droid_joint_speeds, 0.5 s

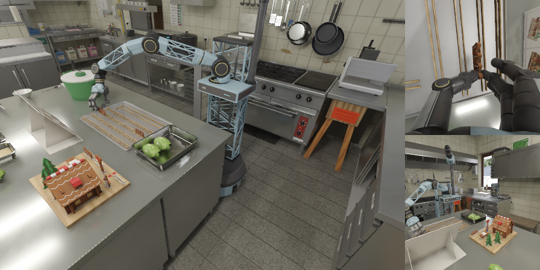R joints 47 67 -11 55 43 67 -67, 710 -610 66, 35 32 -88, 94 -12 33, 2, tips 0 1 169, 30 48 178, 0 27 179, -30 48 178. Torso joints 569. Base. Camera 1345 827 794, -66 -49 -57, -62 79 3

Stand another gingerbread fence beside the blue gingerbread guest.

[-0.28, -0.14, 0.00, 0.25, 0.02, -0.17, 0.15, 1.00, 0.000, 0.000, 0.000, 0.000, 0.000, 0.000, 0.000, 0.000, 0.000, 0.000, 0.000, 0.000, -0.002, 0.000, 0.000, 0.000]
